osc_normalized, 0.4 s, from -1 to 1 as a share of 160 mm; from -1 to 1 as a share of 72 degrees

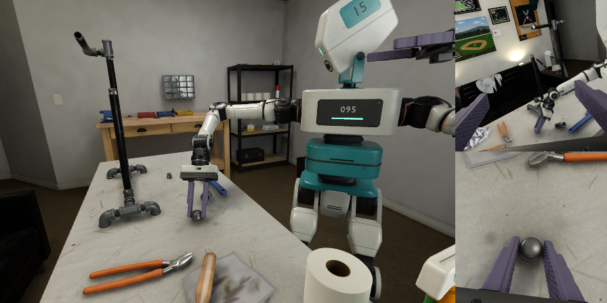R 494 -438 28, 54 19 -82, 34 -94 0, 35. L 268 64 521, 28 -96 -7, -96 -28 -9, 128. Camera 1054 -62 424, -88 -40 -26, -41 91 -2

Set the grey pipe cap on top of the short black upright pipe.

[-0.426, 0.113, 0.050, 0.000, 0.000, 0.000, 0.60, 0.000, 0.000, 0.000, 0.000, 0.000, 0.000, -1.00]
